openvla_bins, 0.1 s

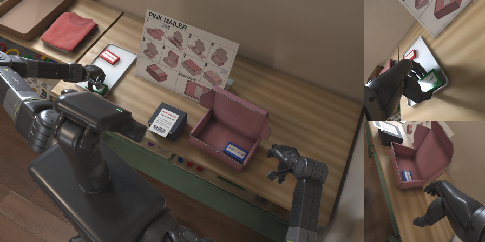R 322 160 1144, -1 53 85, -20 -83 52, 83, tips 15 -2 124, 21 95 125, 4 96 125, -12 97 122, -28 97 106. L -378 -160 1473, -14 48 87, -47 74 -48, 47, tips 13 -15 124, 21 -77 125, 4 -77 125, -13 -73 122, -27 -75 109. Base. Camera 1924, 1 -54 -84

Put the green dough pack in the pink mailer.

128 128 128 128 128 128 219 128 128 128 128 128 128 128 128 128 128 128 128 128 128 128 128 128 128 128 128 128 84 129 127 127 128 129 128 128 130 127 128 130 128 128 129 128 128 128 128
